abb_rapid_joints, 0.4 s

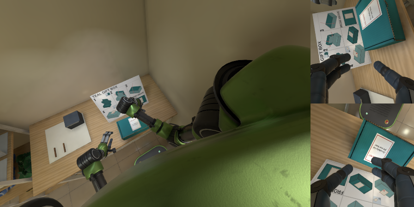R joints -30 1 106 -42 -106 -97, 442 -92 1034, 0 1 -100, -42 91 0, 36, tips 0 -27 145, 12 26 147, -12 26 147. L joints 5 -32 126 9 -84 -40, 372 156 1026, 66 -46 -59, -48 34 -81, 45, tips 0 31 146, 12 -31 146, -12 -31 147. Torso joints 824. Base. Camera 86 -33 1810, 40 -24 -89, -52 -86 0
T_ROB_R: MoveAbsJ [-30.1,1.0,106.3,-41.6,-106.2,-97.4], vmax, fine, tool0;
T_ROB_R: g_MoveTo 35.9;
T_ROB_R: Set_thumb [0.0,-27.1,145.5];
T_ROB_R: Set_index [11.5,25.9,146.6];
T_ROB_R: Set_middle [-11.5,26.1,146.9];
T_ROB_L: MoveAbsJ [4.9,-31.8,126.1,8.9,-83.6,-40.0], vmax, fine, tool0;
T_ROB_L: g_MoveTo 44.9;
T_ROB_L: Set_thumb [0.0,31.4,145.7];
T_ROB_L: Set_index [11.5,-30.6,146.2];
T_ROB_L: Set_middle [-11.5,-30.6,146.6];
Set_torso [823.9];
Set_base [0.0,0.0,0.0];

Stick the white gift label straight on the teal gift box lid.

T_ROB_R: MoveAbsJ [-29.7,0.7,107.3,-41.9,-106.6,-98.3], vmax, fine, tool0;
T_ROB_R: g_MoveTo 36.1;
T_ROB_R: Set_thumb [0.0,-27.5,145.4];
T_ROB_R: Set_index [11.5,25.7,146.5];
T_ROB_R: Set_middle [-11.5,26.2,146.9];
T_ROB_L: MoveAbsJ [6.2,-32.0,126.9,9.0,-84.4,-41.1], vmax, fine, tool0;
T_ROB_L: g_MoveTo 45.0;
T_ROB_L: Set_thumb [0.0,32.1,145.6];
T_ROB_L: Set_index [11.5,-30.8,146.2];
T_ROB_L: Set_middle [-11.5,-30.7,146.6];
